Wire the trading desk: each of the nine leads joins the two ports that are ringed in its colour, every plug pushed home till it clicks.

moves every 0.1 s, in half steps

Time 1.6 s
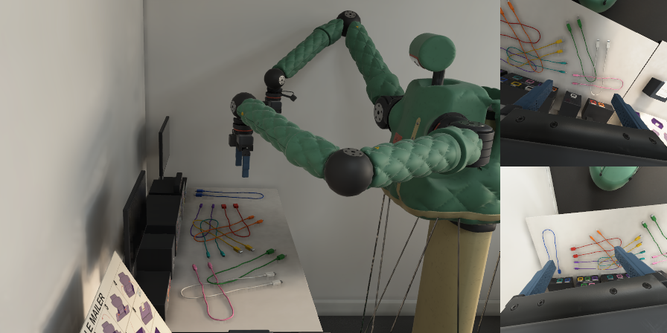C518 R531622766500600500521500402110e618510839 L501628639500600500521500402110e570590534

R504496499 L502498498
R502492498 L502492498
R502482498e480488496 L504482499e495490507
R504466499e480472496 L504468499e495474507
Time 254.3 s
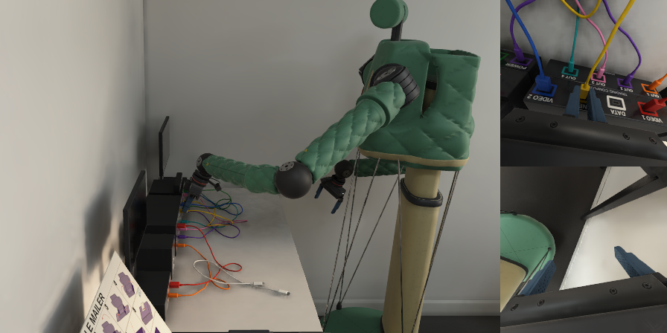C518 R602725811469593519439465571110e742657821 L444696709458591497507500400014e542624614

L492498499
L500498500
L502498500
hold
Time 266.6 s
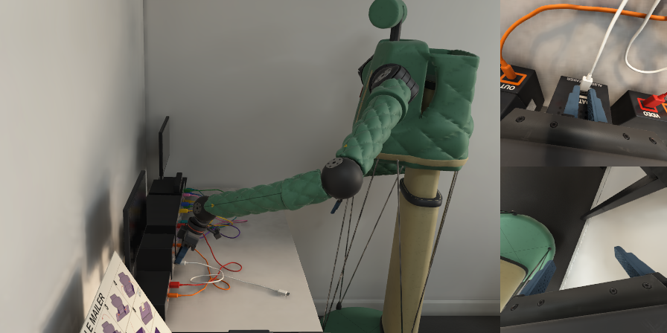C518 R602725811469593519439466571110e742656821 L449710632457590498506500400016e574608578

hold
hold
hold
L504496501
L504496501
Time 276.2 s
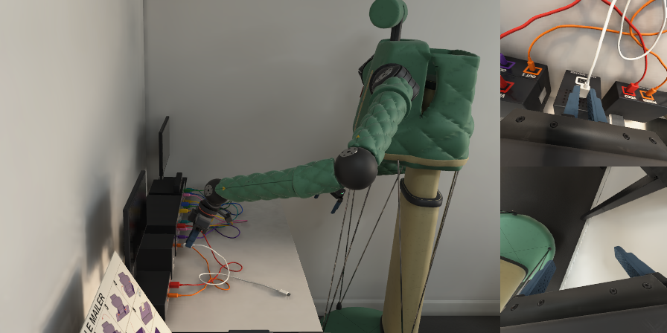C518 R602725811469593519439466571110e742656821 L458695632457590497507500400016e580599571

L500498502
hold
hold
hold
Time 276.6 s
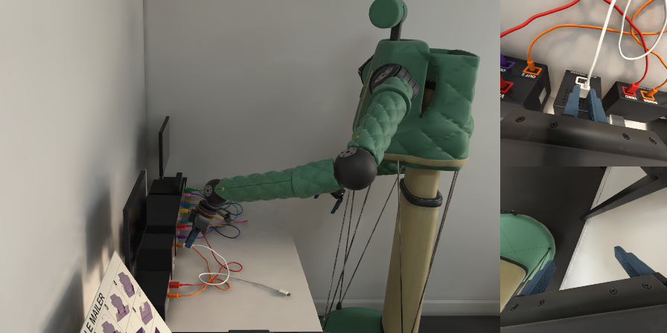C518 R602725811469593519439466571110e742656821 L458695632457590497507500400016e580599572

L500522502
L496550501498500502500
L494566501
L490568499e481532522
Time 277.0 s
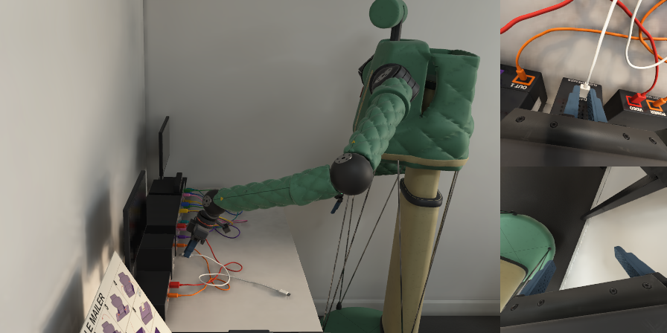C518 R602725811469593519439466571110e742657821 L456706632456590496507499400016e578604574

L482550500
L474520499
L480504499
L484496500
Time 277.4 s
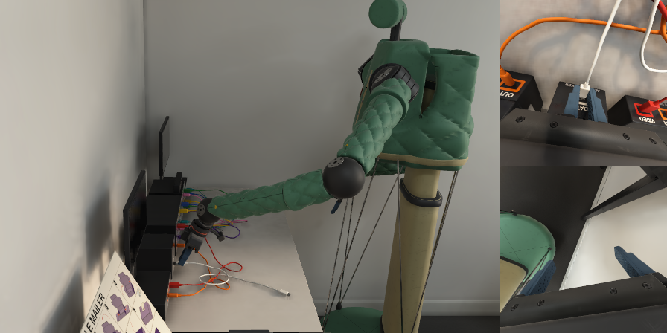C518 R602725811469593519439466571110e742656821 L451712631456590496507499400016e575608578

L486494500
L484494502
L480494501
L476496499
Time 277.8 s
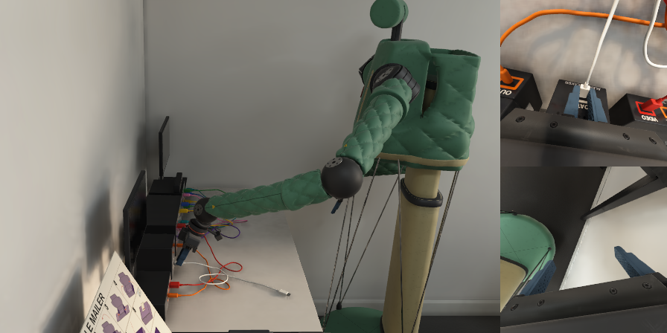C518 R602725811469593519439465571110e742656821 L450712631458591496507499400016e573609579

hold
L486494500
L494494501
L502494502
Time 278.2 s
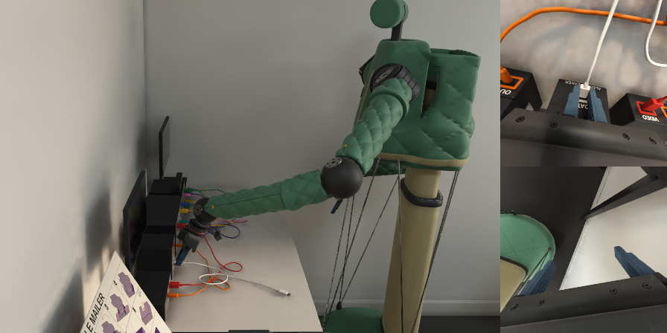C518 R602725811469593519439466571110e742657821 L450712631457590496507499400016e573609579

L504494502
L504494502
hold
hold
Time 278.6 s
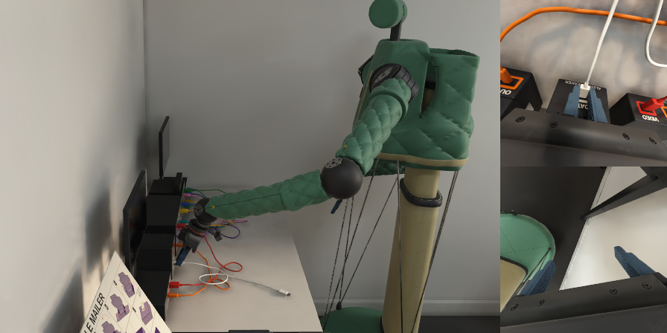C518 R602725811469593519439466571110e742656821 L450712631456590496507499400016e573609579

L503494504502500502517
hold
hold
hold
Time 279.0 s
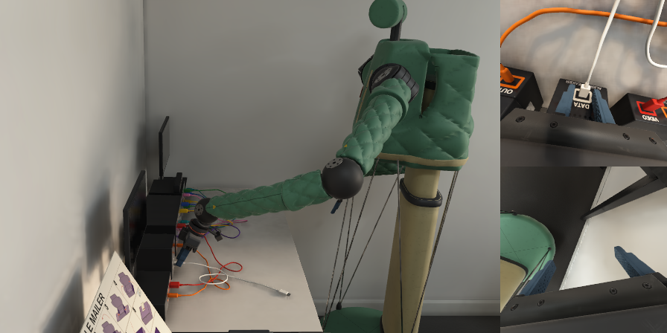C518 R602725811469593519439466571110e742656821 L450712632456590497507500400033e574608579

hold
hold
L508486501
L518466502
L530444504
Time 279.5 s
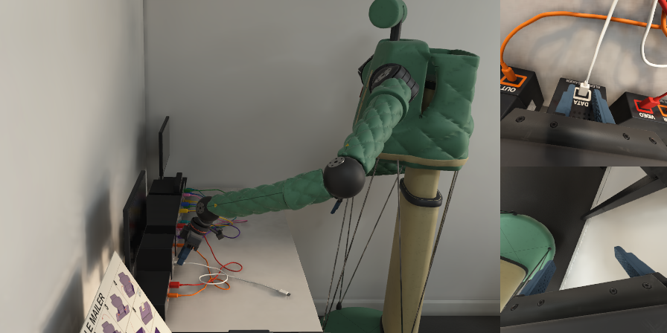C518 R602725811469593519439466571110e742656821 L451709632456590497507500400033e575607577

L538428503
L536428503
L530440504
L520462504
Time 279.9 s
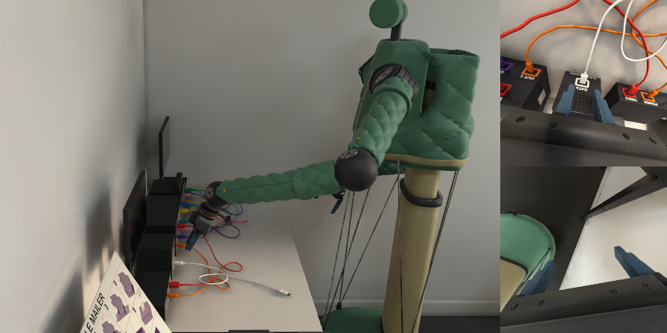C518 R602725811469593519439465571110e742656821 L459695632455589497507500400033e581599571

L508482503
Le496494499
hold
hold
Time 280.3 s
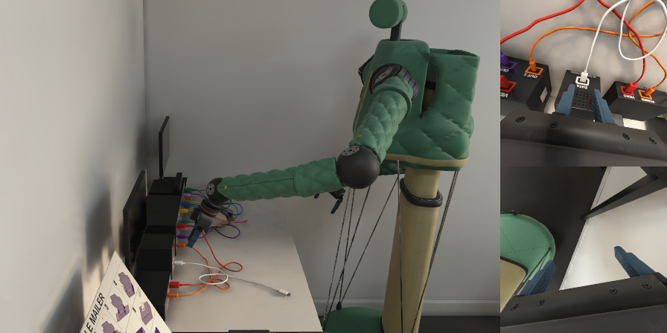C518 R602725811469593519439466571110e742657821 L459693632456590497507500400033e581597571

hold
hold
hold
hold
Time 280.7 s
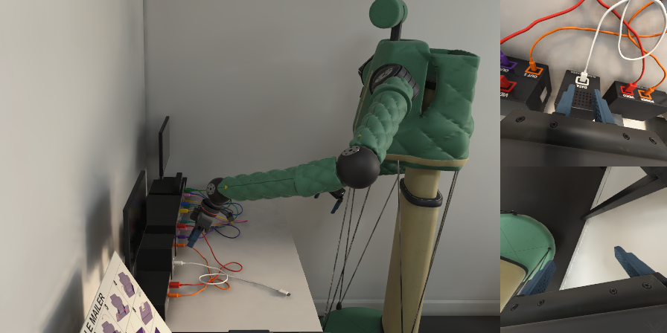C518 R602725811469593519439466571110e742656821 L459693632456590497507500400033e582597570

L502496500
hold
L504494502
hold
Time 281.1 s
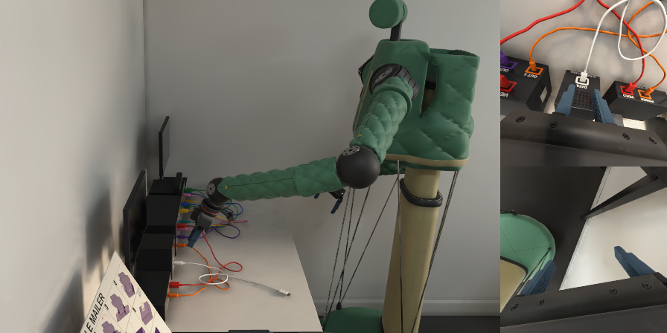C518 R602725811469593519439466571110e742657821 L459693632456590497507500400033e582597570

hold
Le504514502
Le509528505
Le511532505
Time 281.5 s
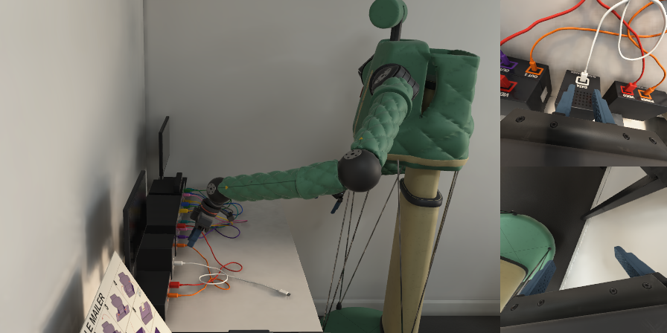C518 R602725811469593519439466571110e742657821 L459693632456590497507500400033e583600571

Le513532506
Le513536508
Le513536508
Le515536508
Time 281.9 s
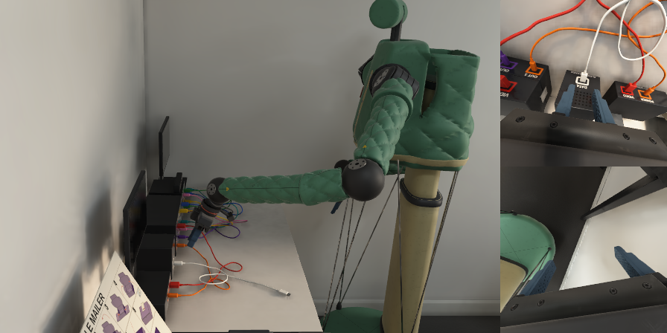C518 R602725811469593519439466571110e742657821 L460693632456590497507500400033e586607572

Le513536510
Le515538512
Le515540512
Le514542514
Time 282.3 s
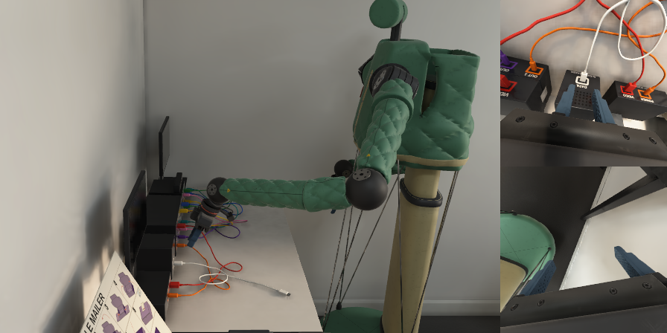C518 R602725811469593519439466571110e742656821 L459693632456590497507500400033e590614574

Le516546516
Le516546518
L502496500498500500500e516546520
Le510534515
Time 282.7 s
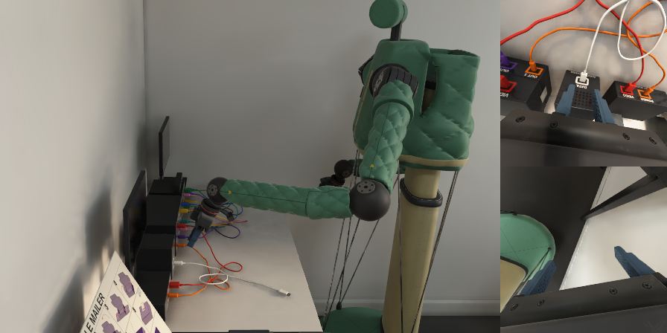C518 R602725811469593519439466571110e742656821 L460693632456590497507500400033e594624577

hold
hold
hold
L519498494500482502500
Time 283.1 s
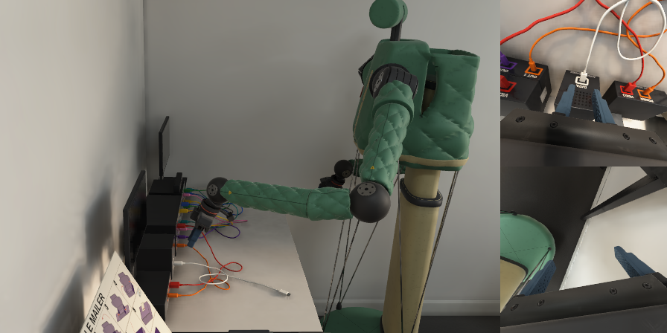C518 R602725811469593519439466571110e742657821 L460693632456590496509499400033e594625578

L540502485502464502500
L559502479502448500500
L572502475500436500500
L580502476498430500500
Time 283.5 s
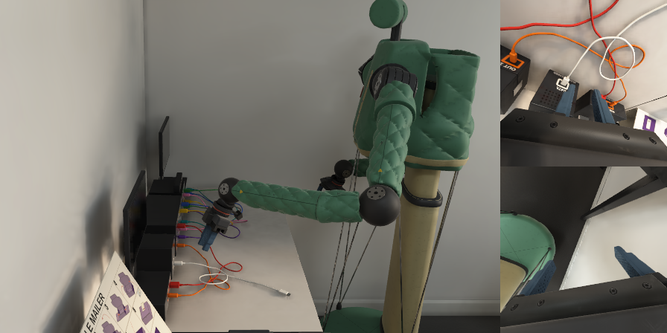C518 R602725811469593519439466571110e742656821 L473694627461589479548500412033e601627576

L580502476498430500500
L580502474500428500500
L580504474500430500500
L578502474500430498500
